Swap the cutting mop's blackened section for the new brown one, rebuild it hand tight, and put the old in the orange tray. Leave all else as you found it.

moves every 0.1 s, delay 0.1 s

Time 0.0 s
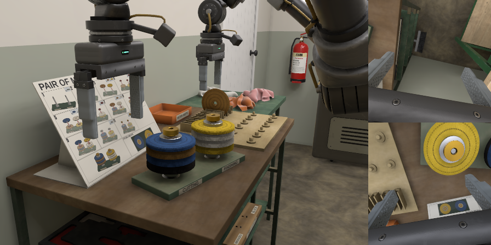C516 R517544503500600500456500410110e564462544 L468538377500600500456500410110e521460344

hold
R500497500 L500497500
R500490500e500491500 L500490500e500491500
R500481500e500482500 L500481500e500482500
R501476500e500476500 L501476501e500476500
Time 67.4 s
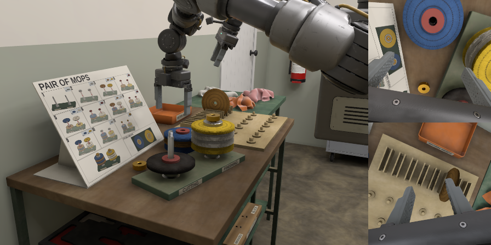C516 R527535582463591518488476596050e609465591 L488563505499600500578501438110e501475445

L509497445500459499500
L509501443500460499500e481494447
L510503443499461500500e486493449
L511503444499461499500e488496450
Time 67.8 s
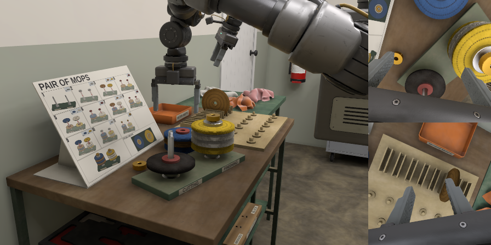C516 R527535581463591518488476596050e609465591 L491560484500600501599500486110e491472425

L511503444500461499500
L510503443500461499500
L509503444500461500500
L509502449499464499500e501494456
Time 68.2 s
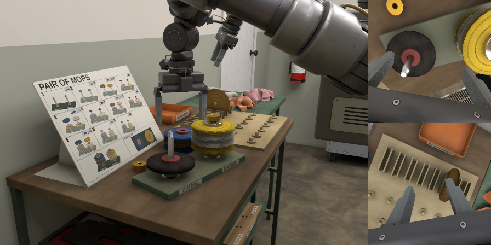C516 R527535581463591518488476596050e609465591 L495561462500600501593500538110e486472404

L508502457499470499500e505490463
L506501471499480499500
L503501486499490500500
hold
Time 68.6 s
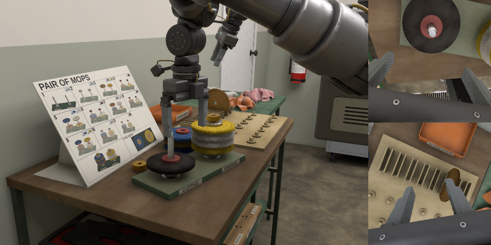C516 R527535581463591518488476596050e609465591 L497562445500600500569500572110e486470388

hold
L500500501
L501502500
L501512500
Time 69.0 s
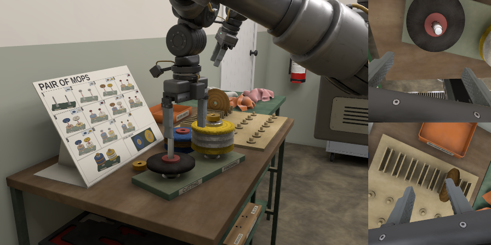C516 R527535581463591518488476596050e609465591 L497562444500600500567500574110e486470388

L500525500
L500539500
L499547500
L500545500e488531510
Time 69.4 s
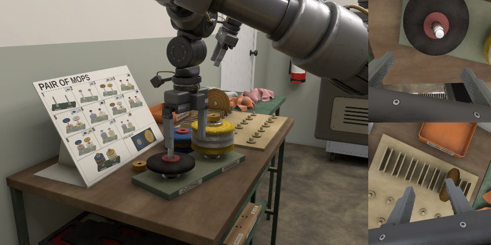C516 R527535581463591518488476596050e609465591 L498570444500600500567500574110e484476390

L500537500e491525507
L497523503e495516506
L495513505
L495505504
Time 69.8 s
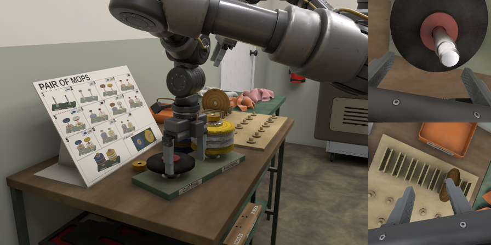C516 R527535581463591518488476596050e609465591 L497585444500600500567500574110e480487394

hold
hold
hold
L500499500501500500460
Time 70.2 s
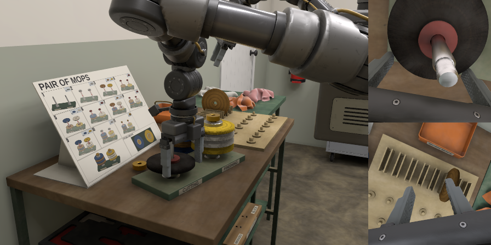C516 R527535581463591518488476596050e609465591 L496587446500600500567500574110e480488395

L500500501500500500460
L500500501500500500460
L500500500500500500460
L500500500500500500490
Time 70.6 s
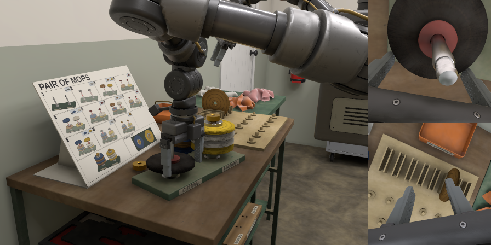C516 R527535581463591518488476596050e609465591 L496587446500600500567500574108e480488395

L500500500500500500490
L500495500500500500490
L500487500
L500478500
